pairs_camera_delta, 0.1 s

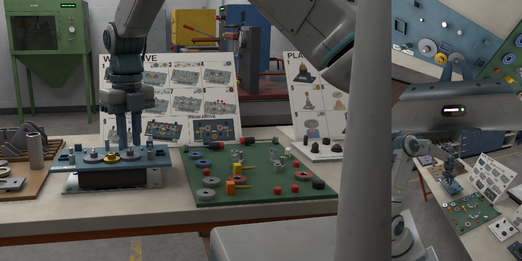R -147 24 878, 1 96 27, 79 -17 59, 22. Base. Camera 358, -1 -96 -27

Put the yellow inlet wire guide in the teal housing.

position x=+7 y=-21 z=-5 rotation rx=-0.5 ry=-1.9 rz=-0.7 | base forward=+0 left=+0 turn_left=+0.0
